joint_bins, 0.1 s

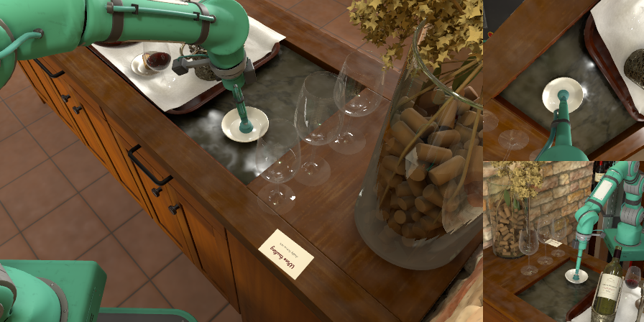R joints 43 11 27 84 -15 57 17, 492 -402 -19, 13 -11 -99, 96 25 10, 40. Torso joints 500. Camera -121 -445 680, 59 6 -80, 3 -100 -5

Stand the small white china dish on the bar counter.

128 126 126 129 127 132 127 255 128
